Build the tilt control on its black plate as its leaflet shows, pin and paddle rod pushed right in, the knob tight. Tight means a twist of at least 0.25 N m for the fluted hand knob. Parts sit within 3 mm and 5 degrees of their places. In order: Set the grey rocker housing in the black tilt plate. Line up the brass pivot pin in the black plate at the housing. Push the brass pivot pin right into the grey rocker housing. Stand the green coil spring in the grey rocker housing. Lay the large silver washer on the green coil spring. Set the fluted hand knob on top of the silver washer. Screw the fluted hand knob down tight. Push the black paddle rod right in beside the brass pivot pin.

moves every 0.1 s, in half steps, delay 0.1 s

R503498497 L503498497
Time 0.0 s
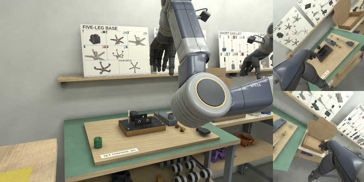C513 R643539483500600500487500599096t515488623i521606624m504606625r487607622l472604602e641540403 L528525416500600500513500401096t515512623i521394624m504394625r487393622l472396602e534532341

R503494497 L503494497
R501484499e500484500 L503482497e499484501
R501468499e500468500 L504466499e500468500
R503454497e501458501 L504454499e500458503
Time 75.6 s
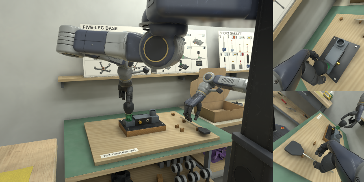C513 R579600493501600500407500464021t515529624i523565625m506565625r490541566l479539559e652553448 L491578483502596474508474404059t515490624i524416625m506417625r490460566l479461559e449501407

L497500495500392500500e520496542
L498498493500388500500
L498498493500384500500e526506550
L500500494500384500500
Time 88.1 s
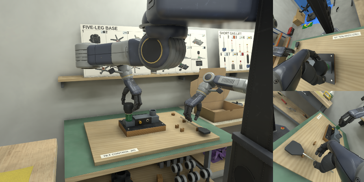C513 R579600493501600500407500464021t515529624i523565625m506565625r490541566l479539559e652554449 L492579483477597512415474545059t515490625i524417626m506417625r490460566l479461559e456513421

L501498504500384500500
L501498504500384500500e478484457
L500498502502386499500
L498498501502394499500e487468472
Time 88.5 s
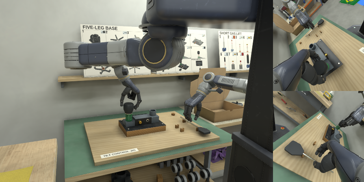C513 R579600493501600500407500464021t515529624i523565625m506565625r490541566l479539559e652554449 L491579483476596489411473462059t515490625i524417626m506417625r490460566l479461560e451512411

L498500500500402500500
L498498500500406500500
L498498501500406500500e503456503
L498498500500406500500e504488509
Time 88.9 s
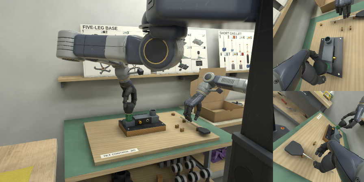C513 R579600493501600500407500464021t515529624i523565625m506565625r490541566l479539559e652554449 L491579483490596476463474411059t515490625i524417626m506417625r490460566l479461560e449504406

L499498498500404500500e503516511
L497500497502398500500
L497498497502392500500
L497498497500388500500e521500547
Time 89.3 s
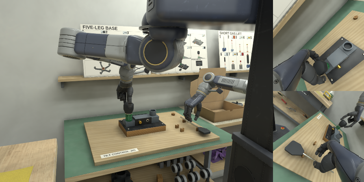C513 R579600493501600500407500464021t515529624i523565625m506565625r490541566l479539559e652555449 L491579483509597476533474409059t515490625i524417626m506417625r490460566l479461560e450503409

L499500496500386500500
L500500494500384500500e528510553
L500500492498384500500
L500498492498384500500t500497500i500503500m500503500e528520544
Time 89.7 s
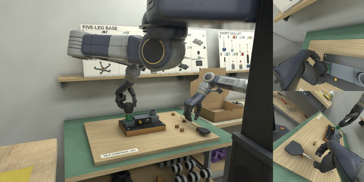C513 R579600493501600500407500464021t515529624i523565625m506565625r490541566l479539559e652554449 L490579483524597492590474466059t515490625i524417626m506417625r490460566l479461560e455504418

L502500490500384500500t500496500i500505500m500505500e527522540
L504500491500390500500t500496500m500505500e525524533
L503498495498428500500t500501500i500505500m500505500
Li500505500m500501500
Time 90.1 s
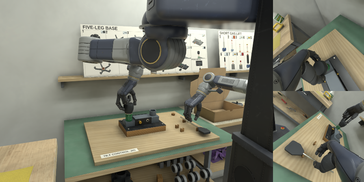C513 R579600493501600500407500464021t515529624i523565625m506565625r490541566l479539559e652554449 L491579483522597513584474547053t515488625i524420626m506421625r490460566l479461560e460509426

L501500496500496500500t501495499i499503499m500503499
Lt501481498i499508499m500508498r500500498l500500498
Lt502469494i498513497m499514496r500500497
L502498499500506500500t502467493i498516497m499515496l501500497
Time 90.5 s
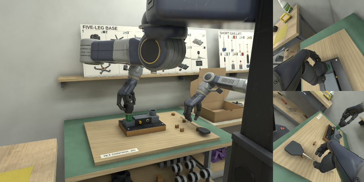C513 R579600493501600500407500464021t515529624i523565625m506565625r490541566l479539559e652554449 L490579483520597516578474557050t515488624i524423625m507422625r490460566l479461559e461510427

L500498500500542498500t502466491i498518496m499518495r500500497
L500498502500582498500r500500497l501499497e486480482
L500498502500602500500
L501498502500606500500t501467492r500500497l500500498e477482467
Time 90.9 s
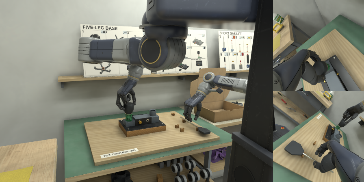C513 R579600493501600500407500464021t515529624i523565625m506565625r490541566l479539559e652554449 L490579483525597508592474529048t516486624i524423625m506423625r490460562l479461556e459508425

L501498502500608498500l500500498e475484461
L503498503500608498500r500499497l500500498e474484456
L504498501500606498500
L504498501500606498500t500467491l500499498e477498455
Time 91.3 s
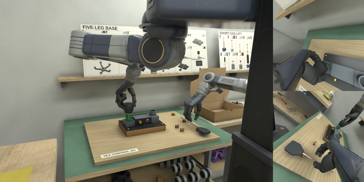C513 R579600493501600500407500464021t515529624i523565625m506565625r490541566l479539559e652554449 L491579483522597487584474453048t516486624i524423625m506423625r490460559l479460553e454504417

L506498500500606498500r499499498
L506498500500604498500e484506465
L505498497500600498500
L505498497500596498500t499467492r500498499l500499499
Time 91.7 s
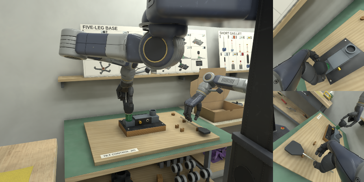C513 R579600493501600500407500464021t515529624i523565625m506565625r490541566l479539559e652554449 L491579484506597475524474406048t516486624i524423625m506423625r490458556l479459551e450504408

L505498497500596500500
L503498495498598500500e500530500
L503498497499590498500
L503498497498576500500
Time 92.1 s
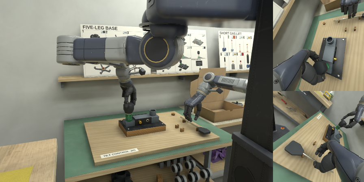C513 R579600493501600500407500464021t515529624i523565625m506565625r490541566l479539559e652554449 L492579483487597478454474415048t515485624i524423625m506422625r490457556l478458550e448509406

L501498496500568500500e509516521
L501498496498564500500
L501498496498564500500
L501498496498564500500
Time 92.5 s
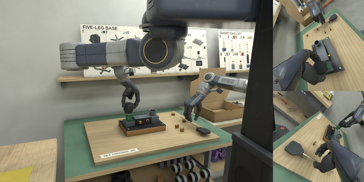C513 R579600493501600500407500464021t515529624i523565625m506565625r490541566l479539559e652554449 L492579483478597487417474451048t516486625i524423625m505423625r490457556l478458550e450514409

L501498494500564502500t496467491e515504531
L501498494500566502500
L500498494500558502500t493467491
L500498498500480500500e497498495
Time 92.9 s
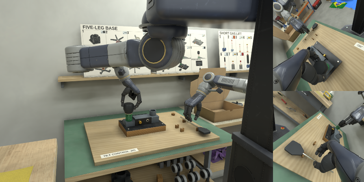C513 R579600493501600500407500464021t515529624i523565625m506565625r490541566l479539559e652554449 L492579483474597499403474495047t519486625i523423625m505424625r490457556l478458550e453516414

Lt490467491m502516496
hold
Lt498468492i499517497m501518495
hold
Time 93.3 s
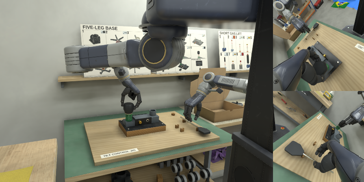C513 R579600493501600500407500464021t515529624i523565625m506565625r490541566l479539559e652554449 L492579482475597497404475486048t513485624i524424625m506422625r490457556l478458550e452516413

L501498502500504502500
L501498502499514504500
L501498502499522504500
L501498502499524504500
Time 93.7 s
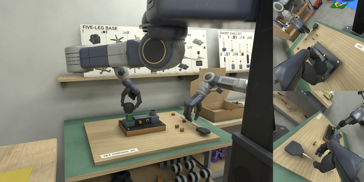C513 R579600493501600500407500464021t515529624i523565625m506565625r490541566l479539559e652554449 L492579483475597498404475490048t515486624i525424625m507423625r490457556l478458550e452516414

L502498500500520502500
L500498500500512502500t493466491m499516496
hold
hold
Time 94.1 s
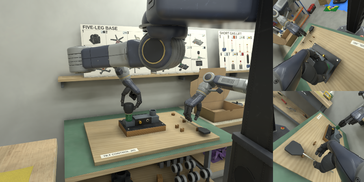C513 R579600493501600500407500464021t515529624i523565625m506565625r490541566l479539559e652554449 L492579483474597500403474501047t519486625i525424625m506424625r490457556l478458550e453516415

Lt490466491
hold
hold
L500498498500500500500t489467490m501516495
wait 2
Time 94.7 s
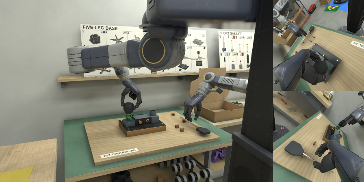C513 R579600493501600500407500464021t515529624i523565625m506565625r490541566l479539559e652554449 L492579483475597500403475500047t518486624i525423625m506423625r490457556l478458550e453517415

hold
R500512498 L502498500499496504500t493476495i499512498m501511497
R501524496 L501498502499486504500t497493499i500504499m500503499
R503528497 L501498502499484504500t500501500i500499500m500499500
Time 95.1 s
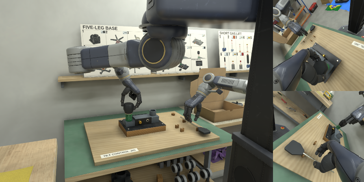C513 R579602493501600500407500464021t515529624i523565625m506565625r490541566l479539559e652555449 L492579483475597499403474496048t517486624i525423625m507423625r490457556l478458550e453517415

R502526499t500504500i500496500m500496500 L500498500500488502500t501502500i500498500m499498500
R500516500i500495500 L500498500500492502500t501503500i499497500m500497500
R500506498t500504500i500495500m500495500 L502496500500494502500t501504500i499496500m500496500
R500500498t500504500i500495500m500495500 L502478499t499503500i499495500m500496500r500501502l500501501
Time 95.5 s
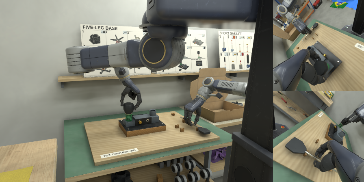C513 R579607493501600500407500464015t516532624i524561625m506562625r490541566l479539559e651556447 L492579483474596496404473487054t518489624i525420625m506420625r490457556l478458550e453516414

Rt499504500i500495500m500495500 L498458493502496499500t498500500m500498500r500502506l501502505e494480492
Rt499504500i500495500m500495500 L480452472506478491500t497499500i499499500r500502504l500502504e475484446
Rt500504500i500494500m500495500 L459458450513458483500t498498500r500502507l501501506e462502399
Rt500501500i500499500m500495500 L441476433515444475500e465522365
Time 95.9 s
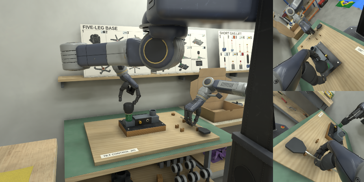C513 R579607493500600500407500464006t515535624i524556626m506557625r490541566l479539559e651556447 L489570480478598497406478475059t516490624i524416625m506416625r490459560l478460554e450513409

Rt500504499i500498499m500499499r500500499 L436492428513438472500r500501505l501500504
Rt501509497i499497498m500498498r500500497l500501498 L451500442508450477500r500500502l500500502
Rt501511496i499496498l501500497 L470500463504468485500
Rt501511496i499495498m500496498r500500497 L488500484500484492500r500500501l500500501
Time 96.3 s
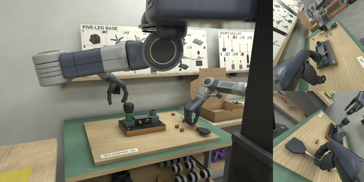C513 R579607493501600500407501464004t515536624i524555625m506555625r490541565l479539558e651557447 L477569467497600500421498438058t515490624i523417625m506417625r490460565l479461559e445520379

R502496500t501510497i499494498r500500497l501501497
R500476498m500495498l500500498
R496456491r500500497l500500498
R480454464r500500497l500500498
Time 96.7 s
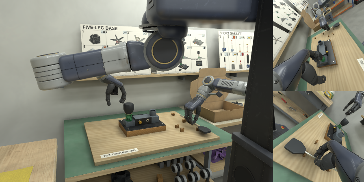C513 R579604493500600500407500464003t515537624i524555625m506556625r491540561l479539555e651556448 L476569466500600500424500435058t515490624i523417625m506417625r490460566l479461560e445521375

R462464432e507508489
R450480415r499501497l500501498e502516484
R445492409e492522482
R441496408e486524482
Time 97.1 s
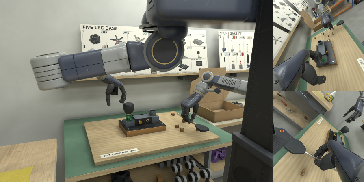C513 R569597478501600500407501464003t515536624i524555625m507555625r490541558l479540553e652558445 L476569466500600500424499435058t515490624i523417625m506417625r490460566l479461560e445521375

R440496410r500501498l500501499e478520488
R433498425e469514500
R426500442e457506516
R421502461e446498525
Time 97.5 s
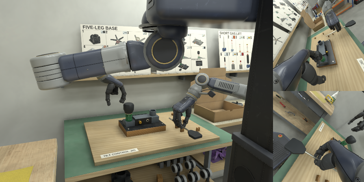C513 R554597461501600500407501464003t515536624i524555625m507555625r490542556l478541551e647562443 L476569466499600500424499435058t515490624i523417625m506417625r490460566l479461560e445521375

R418502475e439492530
R416502480e434490531
R420504481e435488527
R438502486
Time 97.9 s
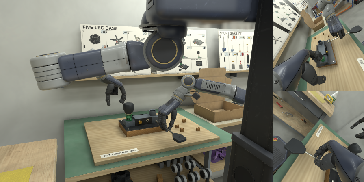C513 R536598455501600499407501464003t515537624i524555625m507555625r490542556l478541551e634561450 L476569466499600500424499435058t515490624i523417625m506417625r490460566l479461560e445521375

R459500490
R481498495
hold
hold
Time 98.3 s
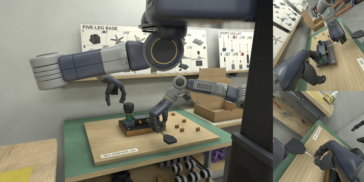C513 R527599453501600500407501464003t515537624i524555625m507555625r490542556l478541551e625559452 L476569466500600500424499435058t515490624i523417625m506417625r490460566l479461560e445521375

hold
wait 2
L503498497
hold
R504498499
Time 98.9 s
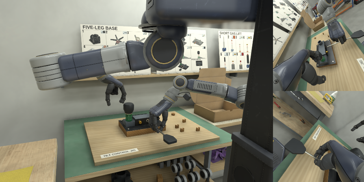C513 R528599454501600500407500464003t515537624i524555625m507555625r490542556l478541551e626559452 L476569466500600500424499435058t515490624i523417625m506417625r490460566l479461560e445521375

hold
hold
hold
R501498502498502500500
R501498504496506499500
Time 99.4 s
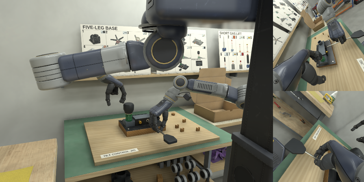C513 R528599454501600499407500464003t515537624i524555625m507555625r490542556l478541551e626559452 L476569466500600500424499435058t515490624i523417625m506417625r490460566l479461560e445521375

R501498502496504499500
R501498502
R499498504
R499498504
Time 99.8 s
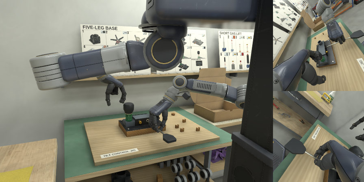C513 R528598455501600497406500466003t515537624i524555625m507555625r490542556l478541551e625559453 L476569466500600500424499435058t515490624i523417625m506417625r490460566l479461560e445521375

R499498506
R498498508
R498498510t502510497i499495499r500501499l500501500
R498498510
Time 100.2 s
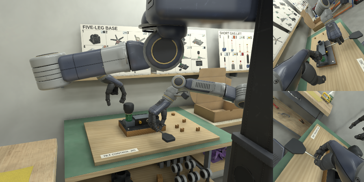C513 R527598457501600497406500466003t515537624i524555625m507555625r490542556l478541551e624558453 L476569466500600500424499435058t515490624i523417625m506417625r490460566l479461560e445521375

hold
R502498500
hold
hold
R499500510497498503500
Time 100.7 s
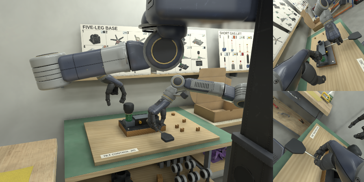C513 R526598458501600497406500466003t516537624i524555626m507555625r490543556l478542551e624558454 L476569466500600500424499435058t515490624i523417625m506417625r490460566l479461560e445521375

R494500523494496507500
R488498532494498507500
R486496538 L502500499
R486496540
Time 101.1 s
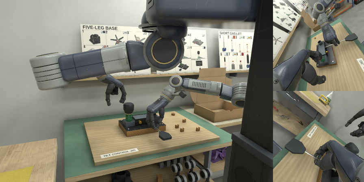C513 R524599464498600494406496465003t516537624i524555626m507555625r490543556l478542551e622557454 L476569466499600500424499435058t515490624i523417625m506417625r490460566l479461560e445521375

R487498536502500500500
R491498529
R494498523
R496498515
